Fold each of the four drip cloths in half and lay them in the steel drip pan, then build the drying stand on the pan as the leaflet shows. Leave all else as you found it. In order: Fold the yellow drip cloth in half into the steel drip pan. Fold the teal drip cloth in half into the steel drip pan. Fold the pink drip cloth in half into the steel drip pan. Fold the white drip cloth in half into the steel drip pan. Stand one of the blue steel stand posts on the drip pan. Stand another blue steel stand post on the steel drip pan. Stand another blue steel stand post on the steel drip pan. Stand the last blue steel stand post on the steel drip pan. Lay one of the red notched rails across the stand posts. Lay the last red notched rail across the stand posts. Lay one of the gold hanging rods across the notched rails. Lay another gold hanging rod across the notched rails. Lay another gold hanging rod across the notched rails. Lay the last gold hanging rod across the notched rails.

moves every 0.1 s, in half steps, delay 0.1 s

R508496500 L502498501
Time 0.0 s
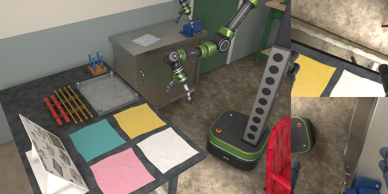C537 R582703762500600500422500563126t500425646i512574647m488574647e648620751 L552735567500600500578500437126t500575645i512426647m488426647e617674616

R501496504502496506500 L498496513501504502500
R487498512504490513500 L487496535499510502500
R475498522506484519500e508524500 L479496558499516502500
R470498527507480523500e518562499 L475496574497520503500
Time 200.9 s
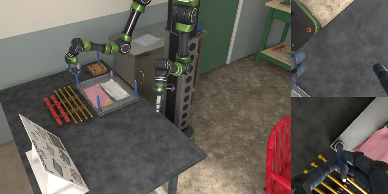C537 R376746646505600503599495487004t500490645i512511647m488510646e459714688 L522738548499600500482500402112t500566646i512436646m488436647e564723630

hold
R502502501
R502500501t500509496i500489495m500492496
Rt500503499i500496499m500497499
Rt500499500i500501500m500501500
R503500503t500498500i500502500m500502500
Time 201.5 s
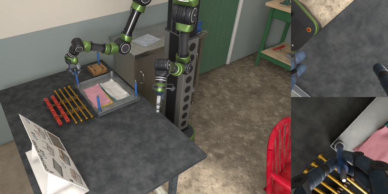C537 R376746646506600503599495487005t500489645i512511647m488511646e459714688 L521739548499600500482500402112t500566646i512436646m488436647e564723630

Rt500497500i500503500m500503500
Rt500496500i500504500m500504500
Rt500487500i500513500m500514501
Rt500487500i500514499m500515500
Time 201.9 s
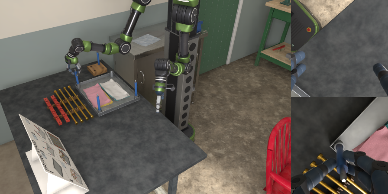C537 R376747646506600503599495487012t500485645i512515647m488514646e460714688 L522739548499600500482500402112t500566646i512436646m488436647e564723630

Ri500510500m500510501
Ri500504500m500504500
hold
hold
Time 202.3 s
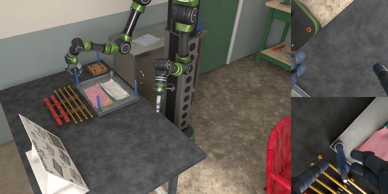C537 R376747646506600503599495487036t500473645i512526647m488526647e460714688 L522738548499600500482500402112t500566646i512436646m488436647e564723630

R502496499
R502482499
R502464501
R501452502
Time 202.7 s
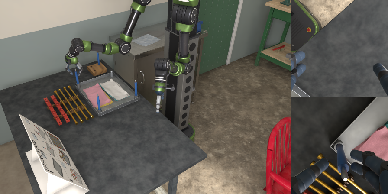C537 R376745646506600503599495487036t500473645i512526647m488526647e459714687 L522739548499600500482500402112t500566646i512436646m488436647e564723630

R501446502
R501446502
R501448502
R501462502
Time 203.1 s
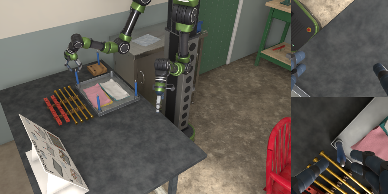C537 R376736646505600503599495487036t500473645i512526647m488526647e457712686 L522739548499600500482500402112t500566646i512436646m488436647e564723630

R502480501
hold
hold
hold
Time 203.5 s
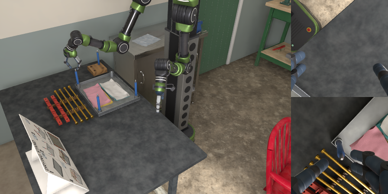C537 R376734646506600503599495487036t500473645i512526647m488526647e456712686 L522739548499600500482500402112t500566646i512436646m488436647e564723630

R505486509
R507474517
R512464528
R516462533
R520472542500504500500
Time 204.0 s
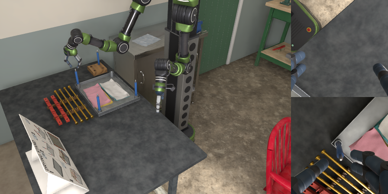C537 R377730649506600503599495487036t500473645i512526647m488526647e457712687 L521739548499600500482500402112t500566646i512436646m488436647e564723630

R523482550500508500500
R525492559501510502500
R527494565501512502500
R531496572501514502500
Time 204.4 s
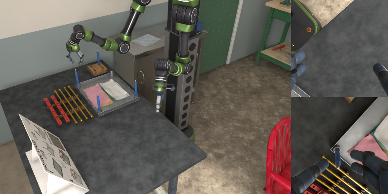C537 R381727658505600503598496483036t500473645i512526647m488526647e460715691 L522739548499600500482500402112t500566646i512436646m488436647e564723630

R533496578499516502500
R536498583499516502500
R538498589499516502500
R541498592501516502500
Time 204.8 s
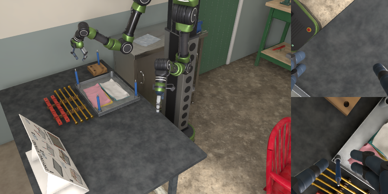C537 R386727671503600502596497474036t500473645i512526647m488526647e466718697 L522739548499600500482500402112t500566646i512436646m488436647e564723630

R542498594501516502500
R542498596501516502500
R542498596501516502500
R542498594499516502500
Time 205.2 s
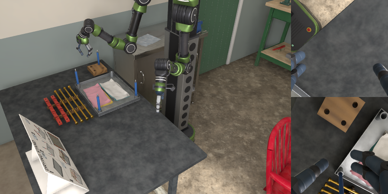C537 R392726685502600501594498466036t500473645i512526647m488526647e474721703 L522738548499600500482500402112t500566646i512436646m488436647e564723630

R541498592501516502500
R538500589501516502500
R536500583501514502500
R534500575501514502500
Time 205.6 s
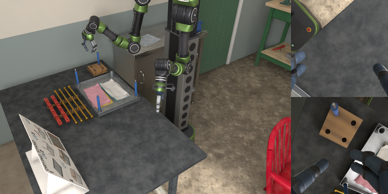C537 R398726700501600500591499458036t500473645i512526647m488526647e481723708 L522738548499600500482500402112t500566646i512436646m488436647e564723630

R533500570501512502500
R529502565500510500500
R525506559500508500500
R521510550500506500500
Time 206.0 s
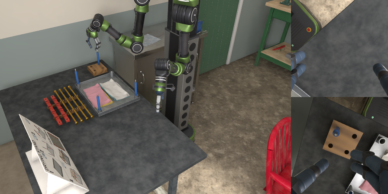C537 R403727711500600500588500452036t500473645i512526647m488526647e486724710 L522738548499600500482500402112t500566646i512436646m488436647e564723630

R518510541
R514506527
R508502514500502500500
hold
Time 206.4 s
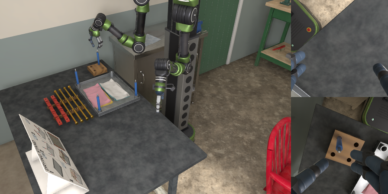C537 R405728718500600500587500450036t500473645i512526647m488526647e490724711 L521738548499600500482500402112t500566646i512436646m488436647e564723630

hold
R501508502
R499516502
R499526502
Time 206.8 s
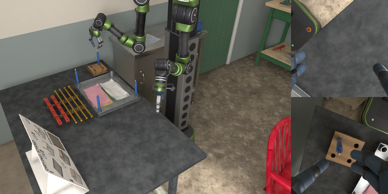C537 R405729718500600500586499450036t500473645i512526647m488526647e490724711 L521739548499600500482500402112t500566646i512436646m488436647e564723630

R499532502501500502500
R499538502
R501540502
R501542502
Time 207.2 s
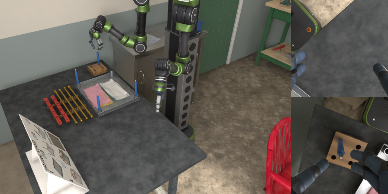C537 R405734718500600500586500450036t500473645i512526647m488526647e494724711 L521738548499600500482500402112t500566646i512436646m488436647e564723630

R501542502
R502542501
R502538501
R502534501
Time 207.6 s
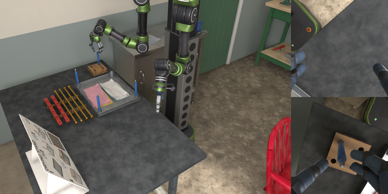C537 R405741718500600500586500450036t500473645i512526647m488526647e497724711 L521739548499600500482500402112t500566646i512436646m488436647e564723630

R502528501
R502518501
hold
hold
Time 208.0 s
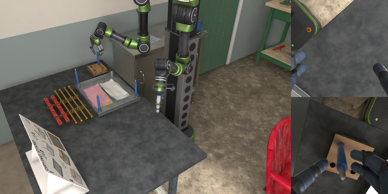C537 R405746718500600500586500450036t500473645i512526647m488526647e499724711 L521738548499600500482500402112t500566646i512436646m488436647e564723630

hold
Rt500505500i500494500m500495500
hold
Rt500505500i500494500m500495500
Rt500505500i500494500m500495500
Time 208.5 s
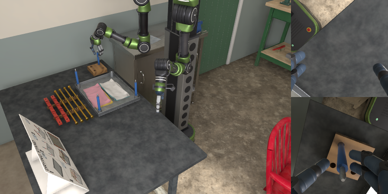C537 R405746718500600500586500450028t500477645i512522647m488522647e499724711 L521739548499600500482500402112t500566646i512436646m488436647e564723630

Rt500505500i500494500m500495500
Rt500505500i500494500m500495500
Rt500505500i500494500m500495500
Rt500505500i500494500m500495500
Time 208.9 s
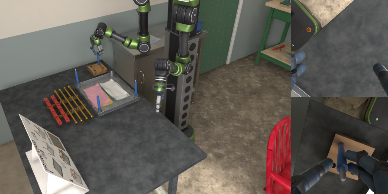C537 R405746718500600500586500450017t500482645i512515647m488517647e499724711 L521739548499600500482500402112t500566646i512436646m488436647e564723630

Rt500505500i500494500m500495500
Rt500505500i500494500m500495500
Rt500500499i500499499m500495500
Rt500502500i500497499m500499500
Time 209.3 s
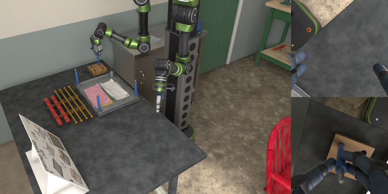C537 R405746718500600500586500450008t500487646i512511648m488512647e499724711 L521739548499600500482500402112t500566646i512436646m488436647e564723630

Rt500507497i500494497m500496498
Rt500513495i500490496m500493496
hold
hold
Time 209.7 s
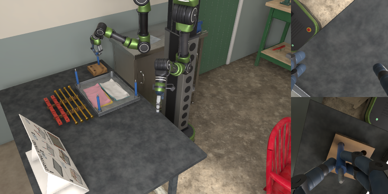C537 R405746718500600500586500450005t500488645i512510647m488511646e499724711 L521739548499600500482500402112t500566646i512436646m488436647e564723630

Rt500510496m500493497
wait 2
R502488499
R502478499
R502470499
R501468502
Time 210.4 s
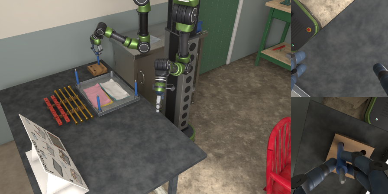C537 R405744718500600500586500450005t500489645i512510647m488511646e498724711 L521738548499600500482500402112t500566646i512436646m488436647e564723630

R502466501i500490496m500492497
R502466501t500512495i500489496m500491497
R502466501t500513494i500488495m500490496
R502464499t500514494m500489496
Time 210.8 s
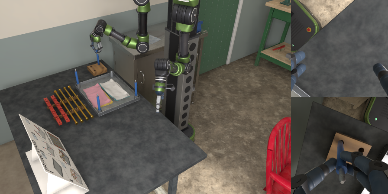C537 R405739718500600500586500450005t500489645i512509647m488511646e496724711 L521738548499600500482500402112t500566646i512436646m488436647e564723630

R505460496
R510454493t500513494
R516460485
R522468477
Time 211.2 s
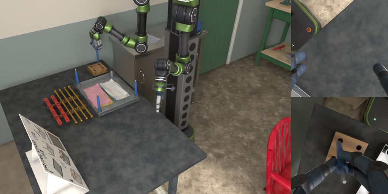C537 R406732717499600500586500450004t500489645i512509647m488511646e493724711 L521738548499600500482500402112t500566646i512436646m488436647e564723630

R534480465
R543490454500498500500
R554496441
R564500432500496500500
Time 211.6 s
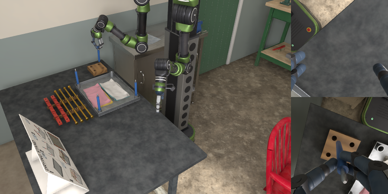C537 R412730710499600500587501450004t500489645i512509647m488511646e497724711 L521738548499600500482500402112t500566646i512436646m488436647e564723630

R570500424500496500500
R573502421499496498500
R571502421499496498500
R568504426499496498500
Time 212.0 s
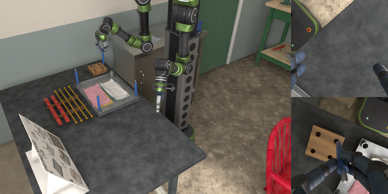C537 R422730699499600501588501452004t500489645i512509647m488511646e504724715 L522739548499600500482500402112t500566646i512436646m488436647e564723630

R558506435m500488495
R551510446
R540516457498498499500
R530522468
